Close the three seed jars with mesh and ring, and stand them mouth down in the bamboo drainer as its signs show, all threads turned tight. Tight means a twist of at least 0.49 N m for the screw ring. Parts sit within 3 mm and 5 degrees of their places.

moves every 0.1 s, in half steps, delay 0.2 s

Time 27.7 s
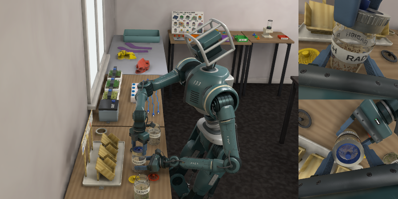C526 R493767635500600500572500430072e499708710 L490788636406524524525500597076e612759600

R500500500500524500500
R500500500500550500500
R500500500500578500500e503514503
R500500500500596500500
R500500500500606500500
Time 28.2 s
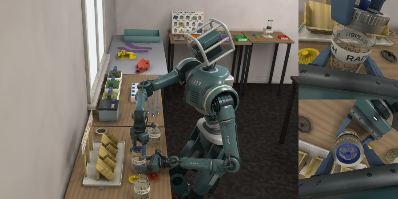C526 R493767635500600500553500415072e499709710 L490788636406524524525500597076e612759600

R500502500500608500500
R500502500500608500500
R500502500500608500500
R500502500500608500500
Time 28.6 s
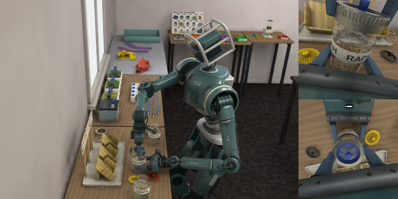C526 R493767635500600499481499402072e500711710 L490788636406524524525500597076e612759600

R500502500500610500500e506518499
R500502500502608500500
R500502500502608500500
R500500502500610500500
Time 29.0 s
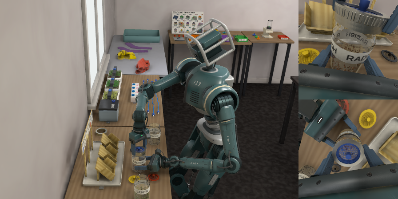C526 R493767635500600499417500444072e501714710 L490788636406524524525500597076e612759600

R500502502500610500500
R500502500502608500500
R500502500502608500500e511518495
R500502502502608500500
